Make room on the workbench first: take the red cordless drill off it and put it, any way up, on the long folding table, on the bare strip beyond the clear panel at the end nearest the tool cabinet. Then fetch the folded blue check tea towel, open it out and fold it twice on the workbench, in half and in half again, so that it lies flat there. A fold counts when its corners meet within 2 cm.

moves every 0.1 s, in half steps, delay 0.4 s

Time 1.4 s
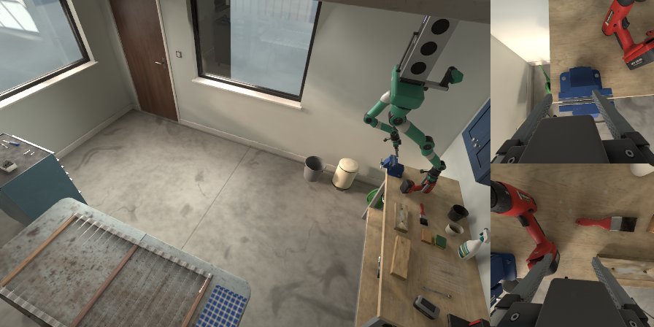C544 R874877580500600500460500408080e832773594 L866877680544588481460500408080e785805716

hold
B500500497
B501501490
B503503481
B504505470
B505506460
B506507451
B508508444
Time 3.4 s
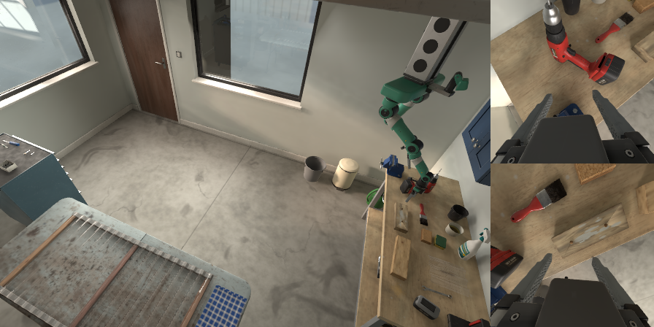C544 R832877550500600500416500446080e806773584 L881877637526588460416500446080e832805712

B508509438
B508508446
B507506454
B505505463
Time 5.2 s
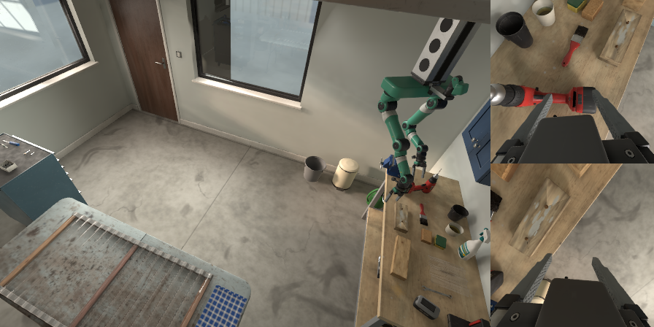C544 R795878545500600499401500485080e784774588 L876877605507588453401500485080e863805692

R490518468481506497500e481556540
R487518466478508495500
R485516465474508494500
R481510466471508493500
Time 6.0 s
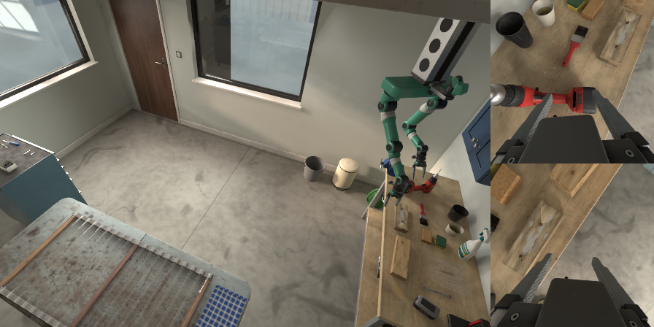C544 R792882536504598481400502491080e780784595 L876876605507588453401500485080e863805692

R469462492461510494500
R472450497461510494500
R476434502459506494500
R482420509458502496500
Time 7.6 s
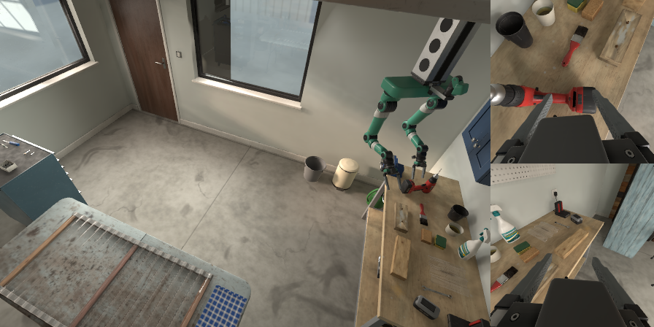C544 R783833542512549413401504489080e767810656 L876877605507588453401500485080e863805692

R500438525484498500500
R501454518488498501500
R499472513
hold
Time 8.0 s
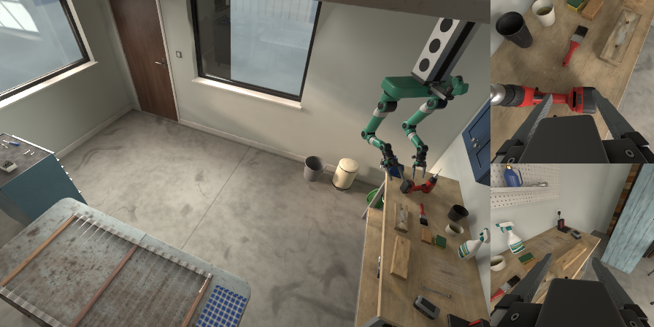C544 R783817549513536408401501486080e766808665 L876877605507588453401500485080e863805692

hold
hold
L501500502500498500490
L507498504499494504500
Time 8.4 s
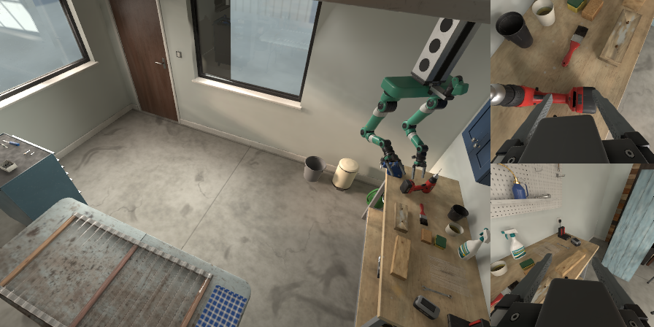C544 R783811551514531406401500485080e765808668 L876876605507588453401500485080e863805692

L515496511498486509500
L525494516496478516500
L530494521495470520500
L533496523491464523500
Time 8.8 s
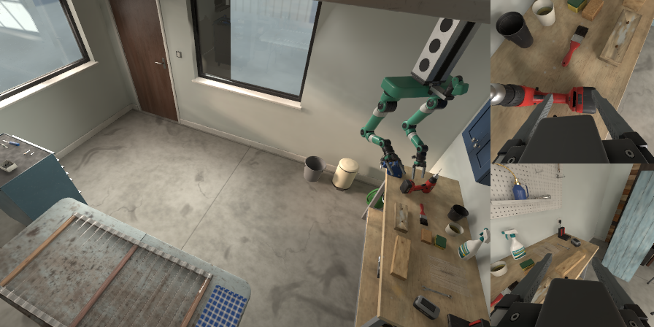C544 R783811552514531406401500485080e765808668 L876877605507588453401500485071e863805692

L532500521492462525500
L532504519490460525500
L531508515490460525500
L528514513488460526500
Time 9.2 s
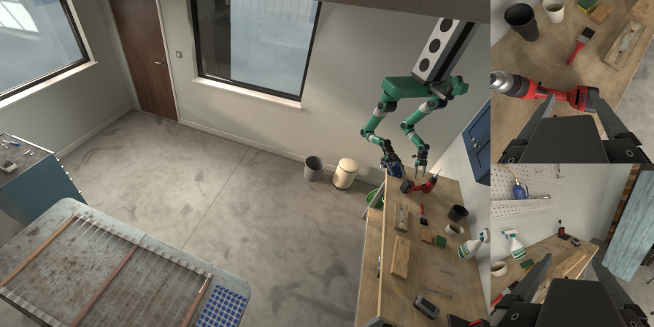C544 R783811552514531406401500485080e765808668 L879876607506587451404491473070e858804692

L526518512488462526500
L525524510488462526500
L523528509488462526500
L520534507488460526500
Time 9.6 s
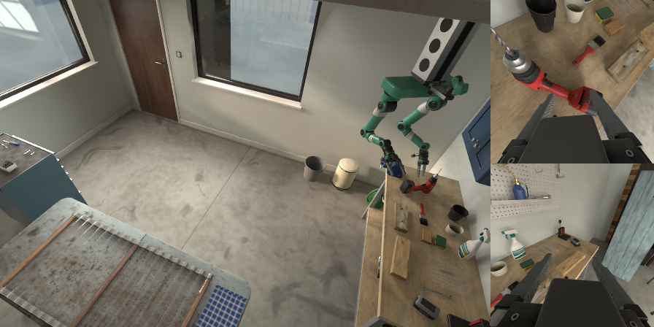C544 R783811552514531406401500485080e765808668 L884876610504585448415475453070e850804690

L518538508491460527500
L518544508491462527500
L518546508491462529500
L515550509491462529500
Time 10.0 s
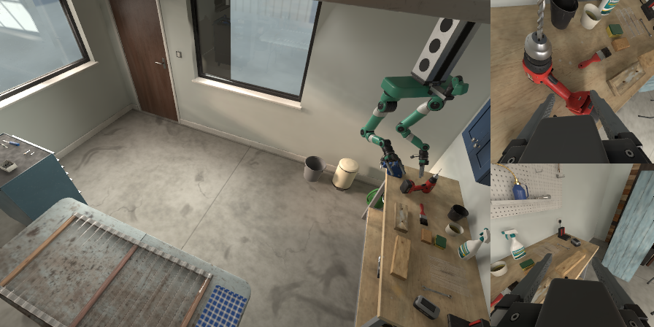C544 R783811552514531406401500485080e765808668 L889881612504581442434458437070e844804683

L510550508493462529500
L506552509495464528500
L506550509497468528500
L504542507498474523500
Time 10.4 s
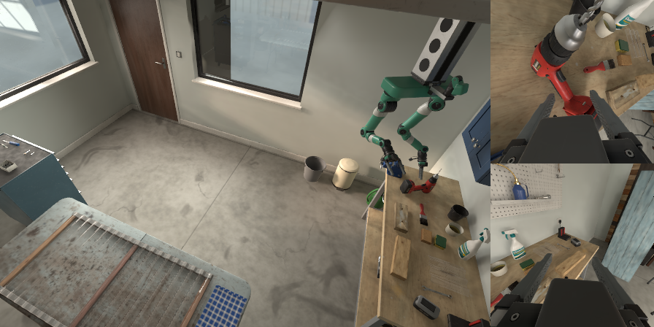C544 R783811552514531406401500485080e765808668 L891887613504579439454447429070e845806678

L502532506499480519500
L501518504499488511500
hold
hold
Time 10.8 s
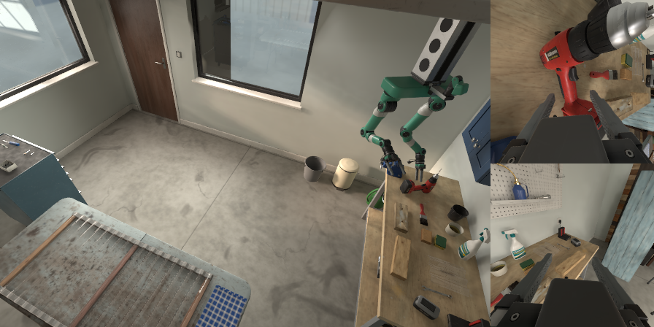C544 R783811552514531406401500485080e765808668 L893896614503577437478439424070e849807673

hold
L499516488506498500500
L500532475513498501500
L499548463519496501500
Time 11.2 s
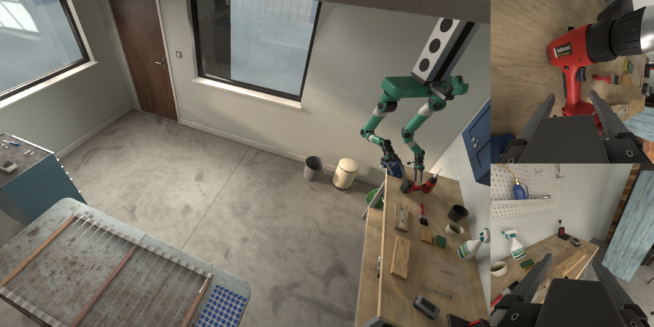C544 R783811552514531406401500485080e765808668 L893899615503577436487437423070e851808671

L502552458521496501500
L500550461518496499500
L501544465515498500500
L501538473510498499500
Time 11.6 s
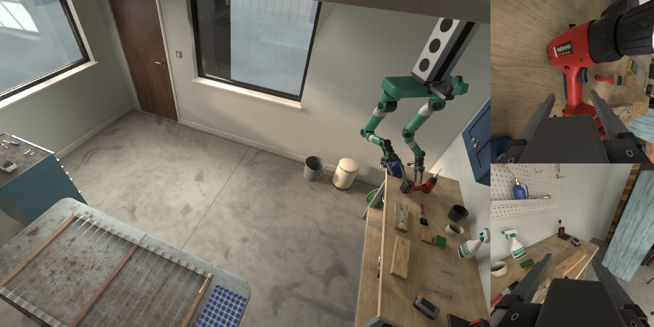C544 R783811552514531406401500485080e765808668 L893902613503580439488440421070e854808672

L501534479508498500500
L501522487
L500512494
L499504498
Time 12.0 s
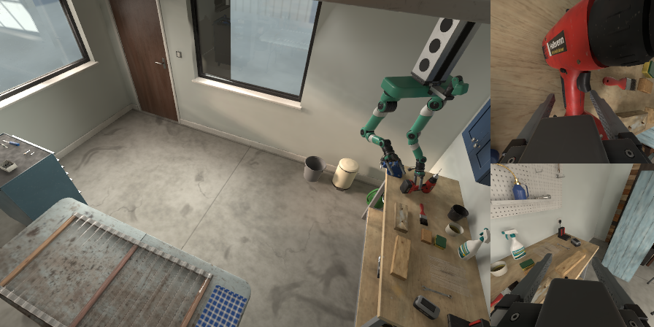C544 R783811552514531406401500485080e765808668 L893910606504585448490448415070e864810668

L500502500500500500460
L500500500500500500460
L500500500500500500460
L500500500500500500460
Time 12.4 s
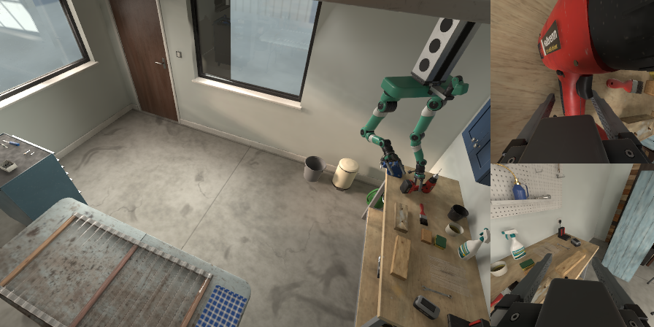C544 R783811552514531406401500485080e765808668 L893914604505587450491451413070e868810663

L499502504502500499462
hold
hold
hold
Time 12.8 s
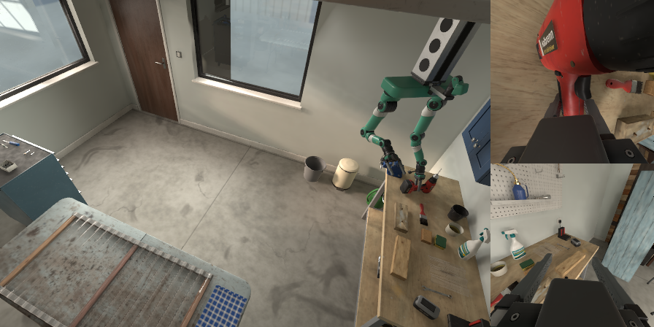C544 R783811551514531406401500485080e765808668 L893913604505587450490451413038e869810662

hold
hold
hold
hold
